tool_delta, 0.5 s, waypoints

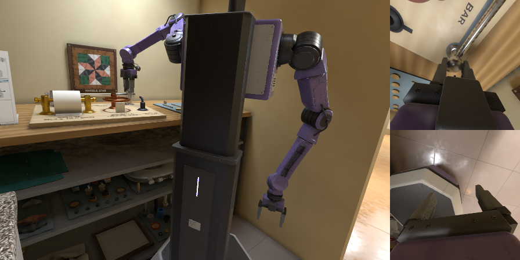R 413 662 841, 0 100 0, 90 0 -43, 94. L -391 124 1245, 0 100 0, -83 0 56, 37. Base. Camera 1082, 2 27 96, 100 -7 0

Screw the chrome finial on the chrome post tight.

R500500500 L500500500500500642464 B500500500
